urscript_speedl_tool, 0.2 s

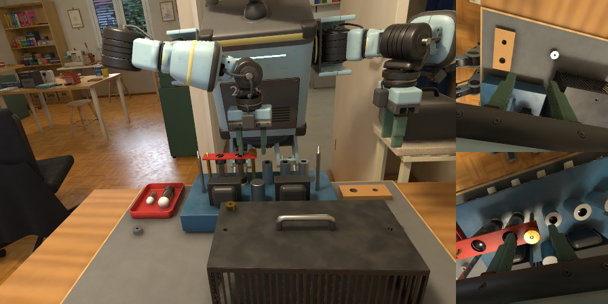R 36 331 736, 0 100 0, 99 0 -17, 50. L 354 281 630, 0 100 0, -12 0 -99, 50. Base. Camera 691, -4 41 91, 100 9 0

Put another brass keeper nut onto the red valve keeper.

speedl(in_tool([-0.006, 0.000, -0.058, 0.00, 0.00, 0.00]), a=5) # right
rq_move(138) # right
speedl(in_tool([0.000, 0.000, 0.000, 0.00, 0.00, 0.00]), a=5) # left
rq_move(139) # left
set_base([0.000, 0.000, 0.00])
